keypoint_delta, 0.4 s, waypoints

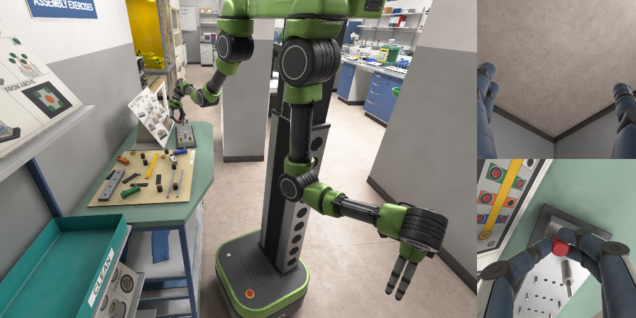R -401 586 1504, 3 100 2, 71 -3 71, 7, tips 0 -11 144, 12 10 145, -12 15 146. L 472 601 404, 6 100 -3, 70 -2 72, 126, tips 0 75 145, 12 -74 147, -12 -74 147. Base. Camera 649, 1 51 86, 100 -2 0

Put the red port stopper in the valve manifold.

R499495502507500502497501493t500521490i500486494m500481494 L498498502501499500501499500 B500500500
